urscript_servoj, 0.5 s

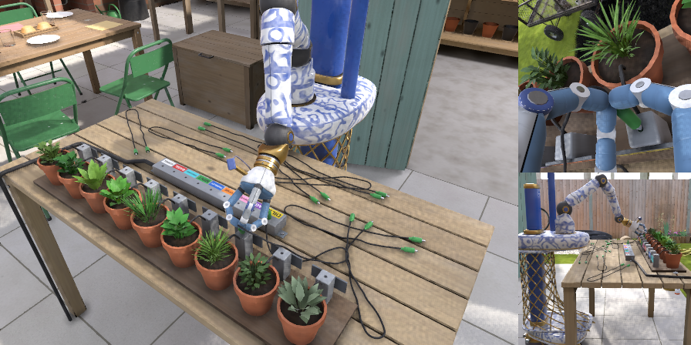R joints -21 47 8 108 24 -41 140, 666 253 127, 86 19 -46, -34 -47 -82, 1, tips 0 -5 135, 11 7 133, -6 5 134. Torso joints 560. Base. Camera 1142 674 736, -64 -50 -58, -60 80 -1
servoj([-0.3671, 0.8278, 0.1452, 1.8888, 0.4156, -0.7119, 2.4451])
rq_move(254)
set_thumb([0.000, -0.005, 0.135])
set_index([0.011, 0.007, 0.133])
set_middle([-0.006, 0.005, 0.134])
set_torso([0.560])
set_base([0.000, 0.000, 0.0000])

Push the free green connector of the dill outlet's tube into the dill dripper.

servoj([-0.3653, 0.8340, 0.1481, 1.8849, 0.4158, -0.7132, 2.4433])
rq_move(255)
set_thumb([0.000, 0.002, 0.130])
set_index([0.006, 0.004, 0.129])
set_middle([0.001, -0.001, 0.129])
set_base([0.000, 0.000, -0.0002])
